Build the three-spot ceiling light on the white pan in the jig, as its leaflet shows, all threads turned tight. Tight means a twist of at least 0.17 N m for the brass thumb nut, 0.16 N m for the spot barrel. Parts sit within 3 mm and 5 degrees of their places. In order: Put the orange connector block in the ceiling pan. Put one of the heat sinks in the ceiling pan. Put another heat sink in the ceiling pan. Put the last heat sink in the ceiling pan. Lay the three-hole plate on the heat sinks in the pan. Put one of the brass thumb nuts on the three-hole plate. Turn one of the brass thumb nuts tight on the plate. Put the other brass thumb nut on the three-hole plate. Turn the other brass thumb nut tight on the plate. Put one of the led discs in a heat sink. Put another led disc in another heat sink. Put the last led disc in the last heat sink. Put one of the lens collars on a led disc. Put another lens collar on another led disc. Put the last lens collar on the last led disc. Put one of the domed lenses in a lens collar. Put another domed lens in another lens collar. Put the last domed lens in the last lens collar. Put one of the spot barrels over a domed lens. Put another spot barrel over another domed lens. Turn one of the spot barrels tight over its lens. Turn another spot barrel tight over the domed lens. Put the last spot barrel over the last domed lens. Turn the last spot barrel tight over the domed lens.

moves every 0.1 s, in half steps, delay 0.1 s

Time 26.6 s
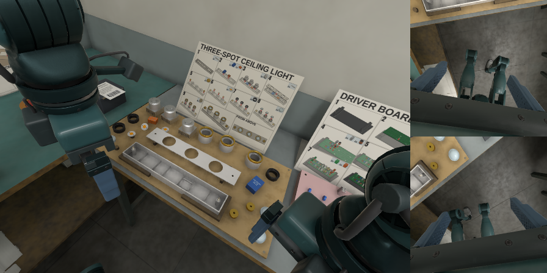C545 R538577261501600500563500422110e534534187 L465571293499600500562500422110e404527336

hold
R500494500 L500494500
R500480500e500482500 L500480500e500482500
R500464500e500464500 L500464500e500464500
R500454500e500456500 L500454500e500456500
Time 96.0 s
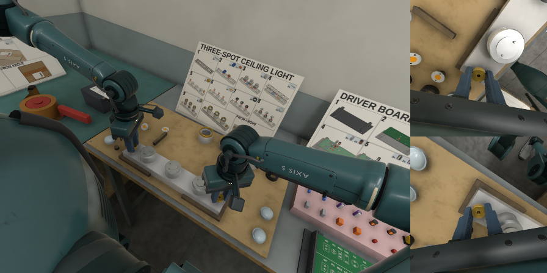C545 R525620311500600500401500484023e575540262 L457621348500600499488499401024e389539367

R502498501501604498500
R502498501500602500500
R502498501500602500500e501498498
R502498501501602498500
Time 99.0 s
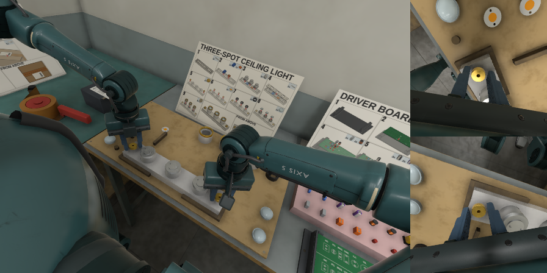C545 R525620311500600501401500487031e575540261 L457621348500600499588500547031e388540367

R500500500500398500500e500498500 L500500500500398500500e497500500
R500500500500398500500 L500500500501398498500
R500500500500398500500 L500500500501398498500
R500500500500398500500e500496500 L500500500500400500500e500500500
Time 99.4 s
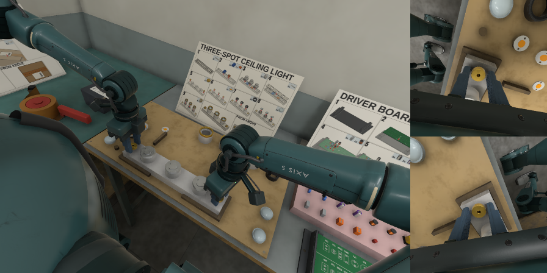C545 R525620311501600501439501421031e575539262 L457621348500600500530500596031e388540367

R500500500500398500500 L500500500500398500500
R500500500500398500500 L500500500500398500500
R500500500500398500500e500498500 L500500500500398500500e499500502
R500500500500398500500 L500500500500398500500
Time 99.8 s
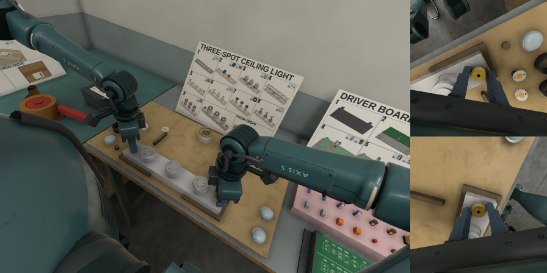C545 R525620311501600501512501401031e575539262 L457621348500600500454500589031e388541367

R500500500500398500500 L500500500500400500500
R500500500500398500500e500496500 L500500500500398500500e500500500
R500500500500398500500 L500500500500398500500
R500500500500398500500 L500500500500398500500
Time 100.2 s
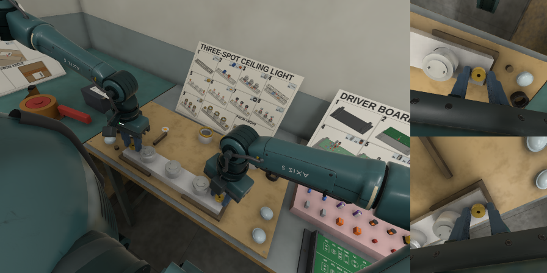C545 R525620311501600501578500438031e575539262 L457621348500600499405500531031e388541367

R500500500500398500500 L500500500500398500500e500502500
R500500500500398500500 L500500500500398500500
R500500500500398500500e499494502 L500500500500398500500e498498499
R500500500500398500500 L500500500500398500500
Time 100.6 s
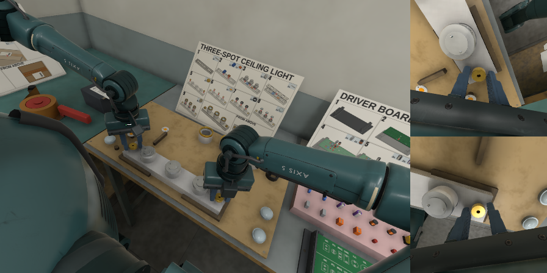C545 R525620311501600501599499511031e575539262 L457621348500600499410499455031e388542367

R500498500500412500490 L500500500500412500490
R500500500500486500500 L500500500500486500500
R500500500500566500500e499496502 L500500500500566500500e503494500
R502500501500602500500 L500500500500602500500
